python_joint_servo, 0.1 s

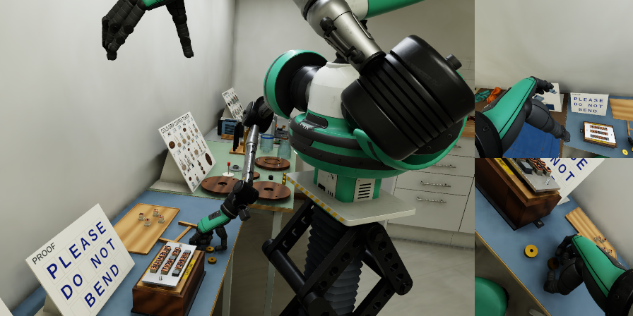R joints -6 65 -58 124 -19 -61 98, 251 -233 -4, 1 0 -100, 98 -20 1, 21, tips 17 22 106, 17 73 107, 6 43 74, -10 40 66, -22 39 60. L joints 103 43 -56 105 83 -95 68, 453 84 596, 0 -35 -94, -100 0 0, 96, tips 15 12 123, 21 -106 124, 4 -106 125, -13 -107 122, -28 -104 102. Torso joints 347. Base. Camera 524 677 611, -34 -89 -31, -94 34 6
right.servo_j([-0.104, 1.138, -1.015, 2.170, -0.333, -1.058, 1.705])
right.gripper.move(0.021)
right.move_thumb(0.017, 0.022, 0.106)
right.move_index(0.017, 0.073, 0.107)
right.move_middle(0.006, 0.043, 0.074)
right.move_ring(-0.010, 0.040, 0.066)
right.move_little(-0.022, 0.039, 0.060)
left.servo_j([1.790, 0.746, -0.973, 1.835, 1.446, -1.658, 1.186])
left.gripper.move(0.096)
left.move_thumb(0.015, 0.012, 0.123)
left.move_index(0.021, -0.106, 0.124)
left.move_middle(0.004, -0.106, 0.125)
left.move_ring(-0.013, -0.107, 0.122)
left.move_little(-0.028, -0.104, 0.102)
torso.move(0.347)
base.move(0.000, 0.000, 0.000)

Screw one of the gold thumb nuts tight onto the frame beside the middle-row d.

right.servo_j([-0.104, 1.137, -1.015, 2.169, -0.334, -1.058, 1.705])
right.gripper.move(0.019)
right.move_thumb(0.017, 0.024, 0.106)
right.move_index(0.017, 0.069, 0.108)
